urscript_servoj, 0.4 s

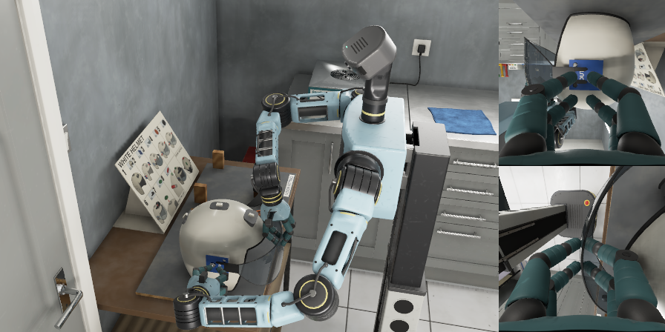R joints 84 1 -101 101 95 -78 98, 269 85 172, -23 0 -97, 97 1 -23, 0, tips 18 -8 131, 19 9 130, -19 8 130, -19 -8 130. L joints 11 52 -18 75 -56 88 -12, 426 270 157, -1 -94 -34, 100 0 0, 11, tips 19 14 131, 19 -14 131, -19 -14 131, -19 14 131. Torso joints 830. Base. Camera 97 1342 1189, 18 -84 -52, -98 -22 1
servoj([1.4650, 0.0239, -1.7677, 1.7541, 1.6546, -1.3607, 1.7037]) # right
rq_move(255) # right
set_thumb([0.018, -0.008, 0.131]) # right
set_index([0.019, 0.009, 0.130]) # right
set_middle([-0.019, 0.008, 0.130]) # right
set_ring([-0.019, -0.008, 0.130]) # right
servoj([0.1976, 0.9049, -0.3085, 1.3074, -0.9702, 1.5281, -0.2008]) # left
rq_move(229) # left
set_thumb([0.019, 0.014, 0.131]) # left
set_index([0.019, -0.014, 0.131]) # left
set_middle([-0.019, -0.014, 0.131]) # left
set_ring([-0.019, 0.014, 0.131]) # left
set_torso([0.830])
set_base([0.000, 0.000, 0.0000])

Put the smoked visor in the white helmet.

servoj([1.5081, 0.0088, -1.7909, 1.8046, 1.5659, -1.3499, 1.7855]) # right
set_thumb([0.018, -0.001, 0.128]) # right
set_index([0.020, -0.003, 0.124]) # right
set_middle([-0.018, -0.005, 0.123]) # right
set_ring([-0.018, 0.003, 0.125]) # right
servoj([0.1976, 0.9039, -0.3094, 1.3058, -0.9711, 1.5280, -0.2026]) # left
rq_move(228) # left
set_thumb([0.019, 0.014, 0.130]) # left
set_middle([-0.019, -0.014, 0.132]) # left
set_ring([-0.019, 0.015, 0.131]) # left
set_base([0.000, 0.000, 0.0001])
